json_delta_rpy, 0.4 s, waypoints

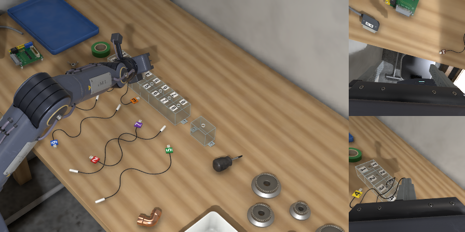R 716 -198 116, 86 21 -47, 44 -77 45, 0. L 409 180 150, 0 0 -100, 0 -100 0, 110. Camera -227 -1017 1191, 55 41 -72, 61 -79 2

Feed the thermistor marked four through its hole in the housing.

{"right": {"position": {"x": -0.3, "y": 1.8, "z": -6.1}, "grip": 0.02}, "left": {"position": {"x": -0.1, "y": 0.0, "z": 0.0}}}
